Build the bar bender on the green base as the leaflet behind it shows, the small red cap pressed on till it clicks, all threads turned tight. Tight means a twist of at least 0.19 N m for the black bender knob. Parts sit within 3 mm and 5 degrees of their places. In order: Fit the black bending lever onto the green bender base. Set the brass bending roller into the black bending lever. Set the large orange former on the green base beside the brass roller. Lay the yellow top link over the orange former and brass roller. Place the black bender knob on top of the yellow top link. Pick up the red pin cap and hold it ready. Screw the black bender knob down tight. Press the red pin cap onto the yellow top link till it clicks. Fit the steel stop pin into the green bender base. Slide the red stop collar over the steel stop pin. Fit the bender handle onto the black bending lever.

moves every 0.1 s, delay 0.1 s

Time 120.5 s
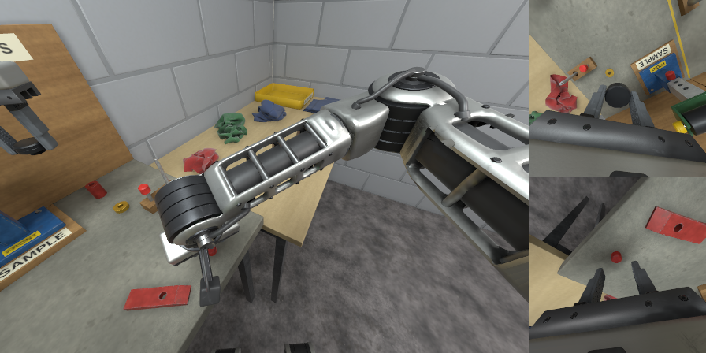C542 R469592297481594529416500446048e544524309 L394545319500600500405500469041e376515254 E497542

R498519503
R498514502
R499508501
hold
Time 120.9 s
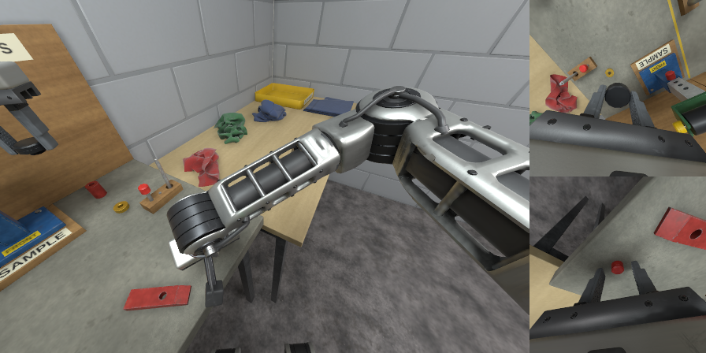C542 R469601299481594529416500446048e543529309 L394545319500600500405500469041e376515254 E497542

hold
R500500500500500500460
R500500500500500500460
R500500500500500500460
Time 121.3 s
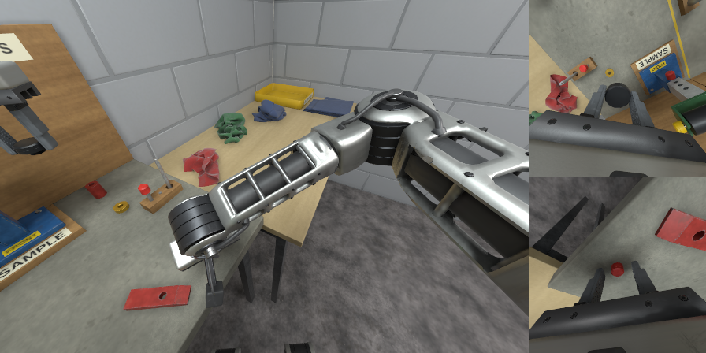C542 R469601299481594529416500446025e543529309 L394545319500600500405500469041e376515254 E497542

hold
hold
hold
R504489501500501500500
R511479502
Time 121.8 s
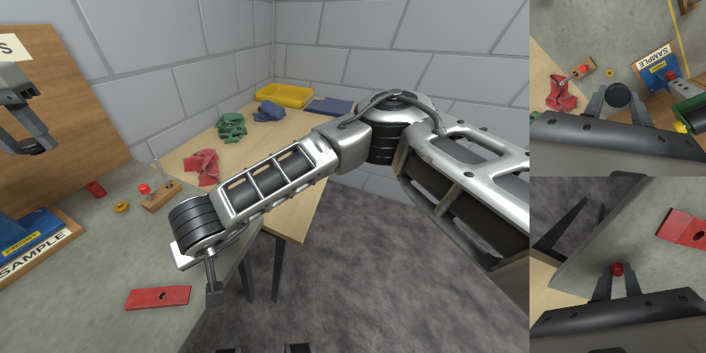C542 R469599299481594529416500446021e544528309 L394545319500600500405500469041e376515254 E497542

R525474503500502500500
R538475504500504500500
R545476504499504500500
R548477505499504499500
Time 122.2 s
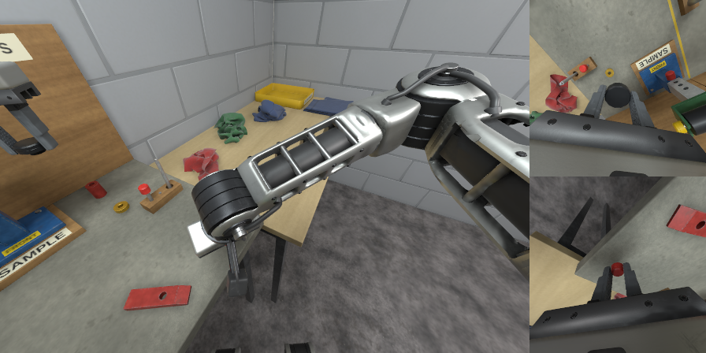C542 R484589300482594529414499450021e559521309 L394545319500600500405500469041e376515254 E497542

R549478506500504499500
R549480506500504499500
R550481507500504499500
R550481508500505500500e556491474
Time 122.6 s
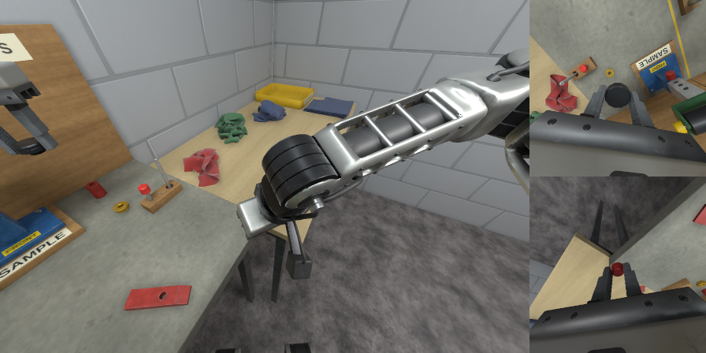C542 R505579303484594530411500455021e583516303 L394545319500600500405500469041e376515254 E497542

R549481510500505500500e553493469
R548481512500504499500e551497465
R549481514500504499500e548502461
R549482513500504500500e546506457
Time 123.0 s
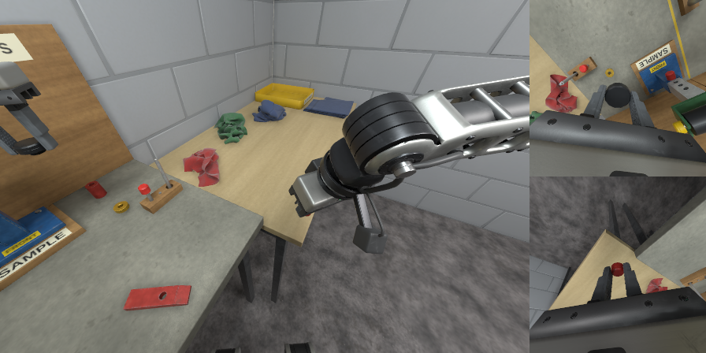C542 R526571308486594531408500461021e606514288 L394545319500600500405500469041e376515254 E497542

R550483509500504500500e540509455
R550484506500504499500e534511455
R549484501500504499500e529513454
R547485497500504499500e524514455
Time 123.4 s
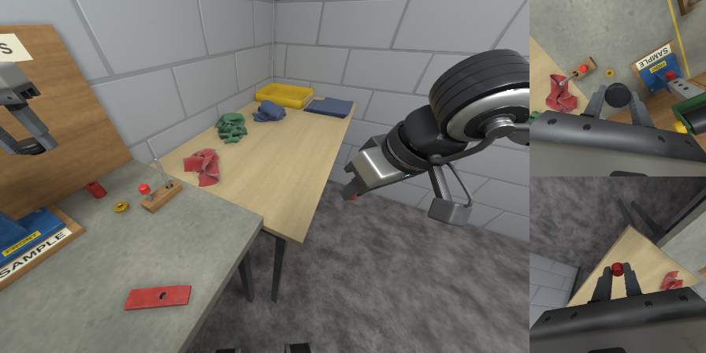C542 R548564311488594532406500466021e622519268 L394545319500600500405500469041e376515254 E497542

R537488494
R526491494500502500500
R513495496
R504499499
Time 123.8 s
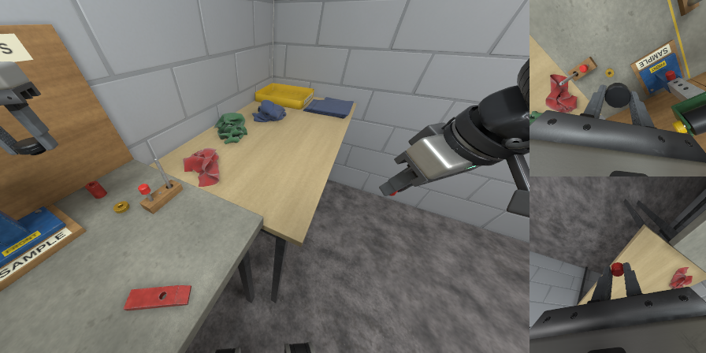C542 R560560309489594533405500469021e627524255 L394545319500600500405500469041e376515254 E497542

hold
hold
R500500500
B497500506
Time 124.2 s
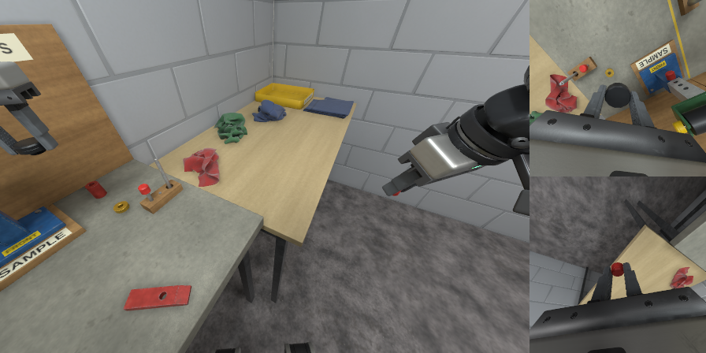C542 R560560309489594533405500469021e627524255 L394545319500600500405500469041e376515254 E497542

B492500515
B487500526
L499499498 B483499537
R499500500 B479499547
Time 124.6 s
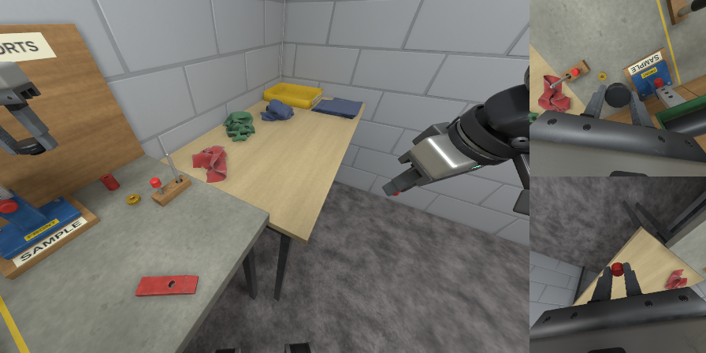C542 R560560309489594533405500469021e627524255 L394545319500600500405500469041e376515254 E497542

B474499556
L499500499500499500500 B470499563
R500499499500499500500 B468498569
R500500500 B466497574
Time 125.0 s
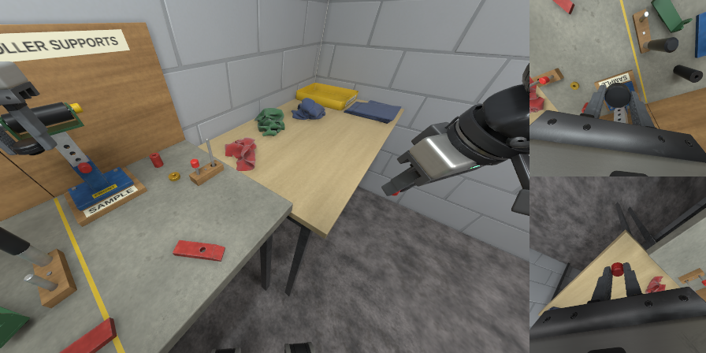C542 R560560309489594532405500468021e627524256 L394545319500600500405500468041e376515254 E497542

R500500501500500500500 B465497577
L500499499 B464497579
B463497579
B464498578
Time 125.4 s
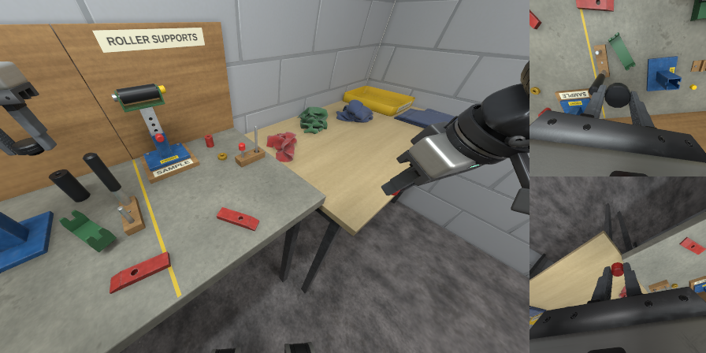C542 R560560309489594532405500468021e628524254 L394545319500600500405500468041e377515260 E497542

B466498574
B468498570
B470498564
B474498557
